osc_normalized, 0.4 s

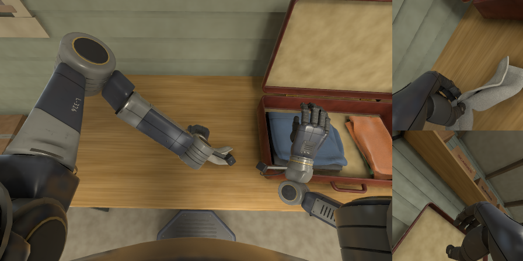R 429 -315 1100, 96 -24 -18, 17 -4 98, 39, tips 15 20 125, 21 74 126, 4 74 126, -13 75 121, -28 77 109. L 398 2 929, 5 21 -98, -97 26 1, 4, tips 18 -42 122, 21 -60 125, 4 -60 124, -13 -56 122, -28 -58 109. Base. Head 1 60. Camera 100 -1 1561, 50 1 -87, 2 -100 0

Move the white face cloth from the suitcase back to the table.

[0.000, 0.000, 0.000, 0.000, 0.000, 0.000, 0.18, 0.000, 0.000, 0.000, 0.000, 0.000, 0.000, 0.000, 0.000, 0.000, 0.000, 0.000, 0.000, 0.000, 0.000, 0.000, -0.006, 0.199, -0.237, -0.118, 0.006, -0.016, 1.00, 0.000, 0.000, 0.000, 0.000, 0.000, 0.000, 0.000, 0.000, 0.000, 0.000, 0.000, 0.000, 0.000, 0.000, 0.000, 0.000, 0.000, 0.000, 0.000, 0.000]
